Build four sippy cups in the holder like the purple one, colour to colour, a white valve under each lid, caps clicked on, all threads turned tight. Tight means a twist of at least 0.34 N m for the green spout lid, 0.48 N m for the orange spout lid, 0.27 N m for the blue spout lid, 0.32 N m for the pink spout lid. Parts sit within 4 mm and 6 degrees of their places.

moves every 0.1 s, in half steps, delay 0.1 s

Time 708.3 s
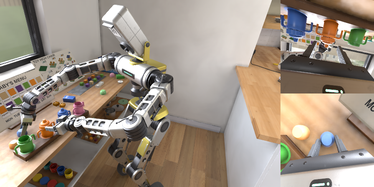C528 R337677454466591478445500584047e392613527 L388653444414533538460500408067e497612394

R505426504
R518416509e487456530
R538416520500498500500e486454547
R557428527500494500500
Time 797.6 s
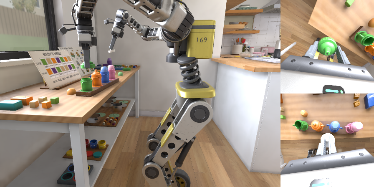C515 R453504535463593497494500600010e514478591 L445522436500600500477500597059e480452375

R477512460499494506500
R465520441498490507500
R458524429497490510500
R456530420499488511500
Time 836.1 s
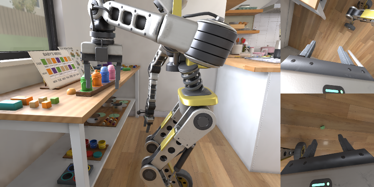C515 R512665568482597515477481595070e528544578 L473534378492599508599507513074e538503341

R500540500e500542500 L500540500e500540500
R500540500e500540500 L500538500e500542500
R500540500e500540500 L500540500e500540500
R500540500e500540500 L500540500e500540500
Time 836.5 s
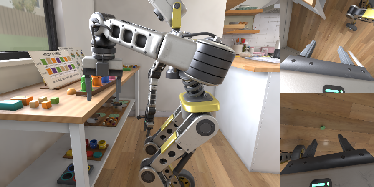C515 R512675568482597515477481595070e528553578 L473544378492599508599507513074e538512341

R500538500e500538503 L500538500e500540500
R500540500e500540503 L500540500e500540500
R500542500e500542500 L500542500e500544500
R500542500e500542497 L500544500e500542500
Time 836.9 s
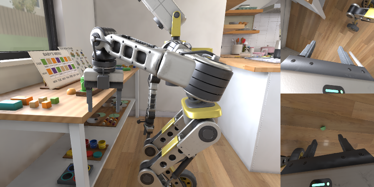C515 R512683568482597515477481595070e528560578 L473552378492599508599506513074e538519341

R500538500e500538500 L500538500e500538500
R500540500e500540500 L500538500e500538500
R500540500e500540500 L500540500e500540500
R500538500e500538500 L500540500e500540500
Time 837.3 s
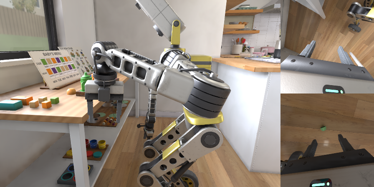C515 R512693568482597515477481595070e528571578 L473562378492599508599506513074e538531341

R500538500e500538500 L500538500e500538500
R500538500e500538500 L500538500e500538500
R500538500e500538500 L500538500e500538500
R500538500e500538500 L500538500e500538500
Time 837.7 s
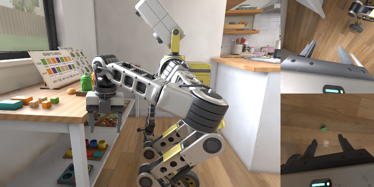C515 R512702568482597515477481595070e528580578 L473571378492599508599506513074e538539341

R500538500e500538500 L500538500e500538500
R500538500e500538500 L500538500e500538500
R500536500e501538502 L500538500e500538500
R500536500e500538503 L500536500e500538500
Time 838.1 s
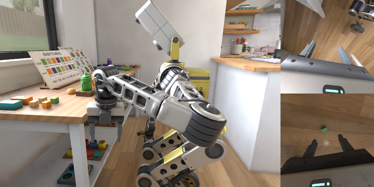C515 R512709568482597515477481595070e528586578 L473578378492599508599506513074e538545341

R500540500e498540501 L500538500e500540500
R500542500e500542500 L500542500e500542500
R500542500e500542500 L500542500e500542500
R500540500e500540500 L500540500e500542500
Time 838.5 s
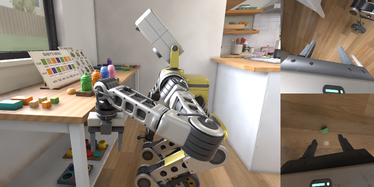C515 R512719568482597515477481595070e528597578 L473588378492599508599506513074e538557341

R500540500e500540500 L500540500e500540500
R500540500e500540500 L500540500e500540500
R500542500e500542500 L500542500e500540500
R500540500e500540500 L500540500e500542500
